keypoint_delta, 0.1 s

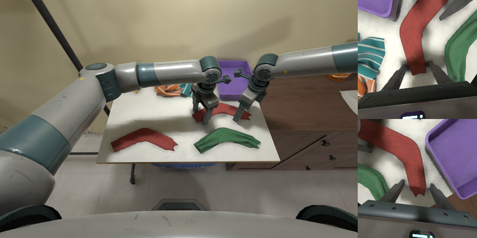R 294 601 436, 0 100 0, 69 0 72, 88. L 99 602 423, 0 100 0, 45 0 -89, 80. Base. Head 0 56. Camera 1444, 0 83 56, 100 0 0

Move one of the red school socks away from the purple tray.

R500500500526500527473500473 L500500500483500534517499466 B500500500 E500500
